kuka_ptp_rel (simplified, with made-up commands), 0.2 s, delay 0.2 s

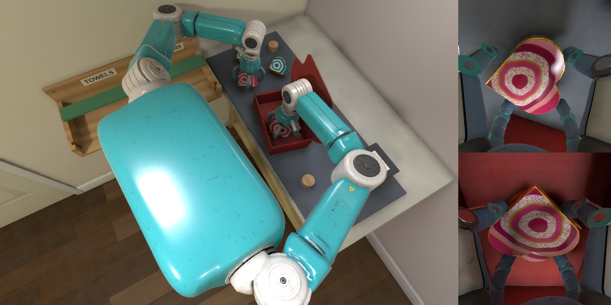R joints 87 7 -81 74 84 -81 -32, 408 79 33, 0 0 -100, -43 90 0, 74, tips 0 -45 123, 44 0 123, 0 42 123, -42 0 123. L joints 46 65 -46 111 -104 93 104, 420 326 46, -1 0 -100, 60 80 0, 76, tips 0 46 123, 46 0 123, 0 -43 123, -46 0 123. Torso joints 427. Base. Camera 5 -165 830, 20 31 -93, 84 -54 1

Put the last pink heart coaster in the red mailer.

R: GRIP(58.9)
R: SET_thumb({thumb_x 0.0, thumb_y -2.3, thumb_z 0.7})
R: SET_index({index_x 5.0, index_y 0.0, index_z 1.0})
R: SET_middle({middle_x -1.0, middle_y 5.0, middle_z 1.0})
R: SET_ring({ring_x -5.0, ring_y 0.0, ring_z 1.3})
L: PTP_REL {A1 0.37, A2 0.10, A3 0.19, A4 -0.02, A5 0.39, A6 0.35, A7 0.00}
L: GRIP(58.2)
L: SET_thumb({thumb_x 0.0, thumb_y -3.0, thumb_z -1.0})
L: SET_index({index_x -3.0, index_y 0.0, index_z 0.0})
L: SET_middle({middle_x 0.0, middle_y 3.3, middle_z -1.0})
L: SET_ring({ring_x 2.8, ring_y 0.0, ring_z -1.0})
